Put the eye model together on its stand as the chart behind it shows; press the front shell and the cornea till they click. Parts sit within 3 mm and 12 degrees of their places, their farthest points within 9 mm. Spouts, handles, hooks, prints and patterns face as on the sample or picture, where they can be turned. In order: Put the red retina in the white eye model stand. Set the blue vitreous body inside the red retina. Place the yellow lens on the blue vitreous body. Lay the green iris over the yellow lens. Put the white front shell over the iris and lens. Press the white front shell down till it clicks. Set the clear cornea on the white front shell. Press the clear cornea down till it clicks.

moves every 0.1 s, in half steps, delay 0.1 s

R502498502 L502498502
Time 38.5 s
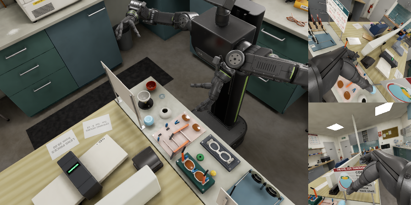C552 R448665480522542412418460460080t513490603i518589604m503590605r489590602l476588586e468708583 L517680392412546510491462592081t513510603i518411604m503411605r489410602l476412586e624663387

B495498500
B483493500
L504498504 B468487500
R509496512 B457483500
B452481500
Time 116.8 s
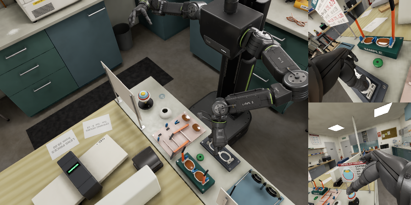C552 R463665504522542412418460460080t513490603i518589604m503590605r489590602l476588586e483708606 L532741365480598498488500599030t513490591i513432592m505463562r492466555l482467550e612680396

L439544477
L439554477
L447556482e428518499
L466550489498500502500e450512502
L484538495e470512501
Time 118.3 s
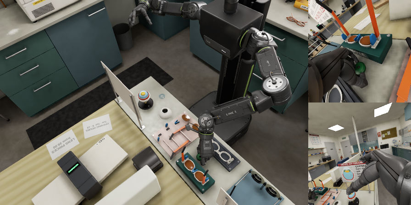C552 R462665504522542412418460460080t513490603i518589604m503590605r489590602l476588586e482708606 L520755360479598497488500599019t514483591i514439592m505463562r492466555l482467550e596684395

hold
Lt499499500i500502500l500500498
Lt500499500m500500497r500500498l500500498
Li500503500
Lt500498500r499499499
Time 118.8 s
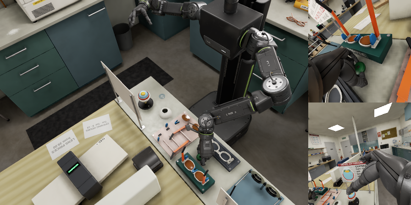C552 R462665504522542412418460460080t513490603i518589604m503590605r489590602l476588586e482708606 L520755360479598497488500599019t514483590i514439591m505463557r492466551l482467546e596684395

hold
L500494502
L500486502
L498472508
L495456518500502500500
L486444541500508500500
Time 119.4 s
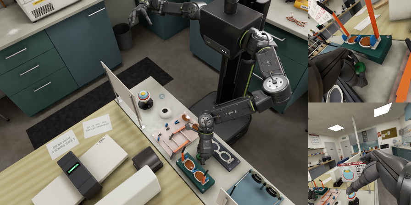C552 R462665503522542412418460460080t513490603i518589604m503590605r489590602l476588586e482708606 L520753361479598497488500599019t513483590i514439591m505463557r491465551l482467546e597683395

L471438567500520500500
L458438592500530500500e494472504
L448442606500540500500e486470505
L441448614500546500500e476470507
L437454615500550500500t501497499i501503499r500500499l500499500e468472509
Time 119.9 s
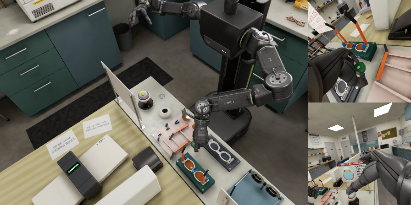C552 R462665504522542412418460460080t513490603i518589604m503590605r489590602l476588586e482708606 L512741376479598500505501600019t513483590i514439591m505463557r491465551l482467546e596677396

L433460615502552500500t501496499i501504499l500499499e460474510
L429464613502552500500m500500499r500499498e451476512
L425468613502550500500t500496499m500500498l500500499e443480514
L423470611500550500500i500504499l500500499e437482517
L419472611500550500500r500500499e431484521
